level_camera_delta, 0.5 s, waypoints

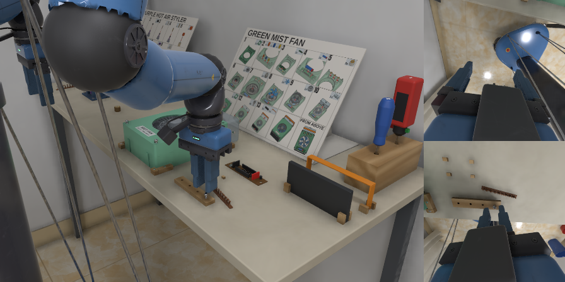R -14 404 670, 0 100 0, 79 0 -61, 21. L -407 284 874, 0 100 0, 61 0 -79, 94. Base. Camera 451, 0 42 91, 100 0 0

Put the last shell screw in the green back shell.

R502521501500500500500 L500500500 B500500500
